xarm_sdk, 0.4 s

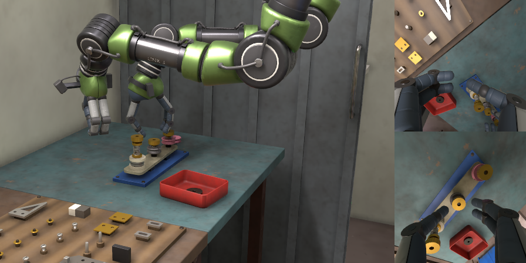R 569 -28 104, -12 -13 -98, -70 -70 17, 42, tips 0 -30 146, 12 29 146, -12 29 147. L 600 199 154, 0 0 -100, 73 -68 0, 20, tips 0 19 129, 12 -18 130, -12 -18 130. Base. Camera -99 1277 560, 37 -88 -30, -92 -39 2
right.set_servo_cartesian([569.2, -27.6, 103.9, 169.9, -0.4, -44.9])
right.set_gripper_position(284)
right.move_thumb(0.0, -30.3, 145.9)
right.move_index(11.5, 28.7, 146.5)
right.move_middle(-11.5, 29.1, 146.9)
left.set_servo_cartesian([600.1, 199.1, 153.7, -180.0, -0.1, 47.2])
left.set_gripper_position(135)
left.move_thumb(0.0, 18.8, 128.6)
left.move_index(11.5, -18.5, 130.0)
left.move_middle(-11.5, -18.1, 130.1)
base.move(0.0, 0.0, 0.0)

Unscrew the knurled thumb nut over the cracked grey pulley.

right.set_servo_cartesian([570.2, -27.1, 87.4, 169.9, -0.4, -44.7])
right.set_gripper_position(283)
right.move_thumb(0.0, -30.2, 145.9)
right.move_index(11.5, 28.6, 147.0)
right.move_middle(-11.5, 28.8, 146.7)
left.set_servo_cartesian([600.1, 199.0, 153.6, -180.0, 0.0, 47.2])
left.set_gripper_position(128)
left.move_thumb(0.0, 18.8, 129.6)
left.move_index(11.5, -17.5, 130.0)
left.move_middle(-11.5, -17.1, 130.1)
base.move(-0.1, -0.1, 0.0)
